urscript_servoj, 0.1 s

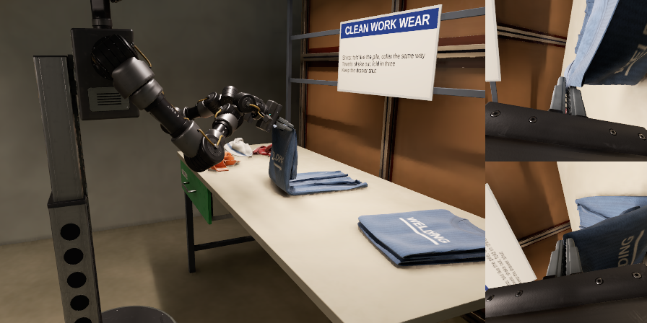R joints 36 7 -46 99 48 -71 -91, 691 -120 1101, 87 -2 -48, -48 0 -87, 4. L joints 40 14 -41 96 -3 -68 -48, 714 111 1100, 86 -10 -50, -49 5 -87, 4. Torso joints 876. Base. Camera 14 -1445 1340, 33 91 -24, 94 -35 -1
servoj([0.6293, 0.1188, -0.8034, 1.7204, 0.8291, -1.2382, -1.5811]) # right
rq_move(247) # right
servoj([0.6949, 0.2445, -0.7125, 1.6826, -0.0484, -1.1925, -0.8361]) # left
rq_move(246) # left
set_torso([0.876])
set_base([0.000, 0.000, 0.0000])

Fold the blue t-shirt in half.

servoj([0.6063, 0.0654, -0.6822, 1.6392, 0.6676, -1.1738, -1.5428]) # right
rq_move(255) # right
servoj([0.7223, 0.2182, -0.7064, 1.5786, -0.0627, -1.1352, -0.8401]) # left
rq_move(247) # left
set_base([0.000, 0.000, 0.0001])
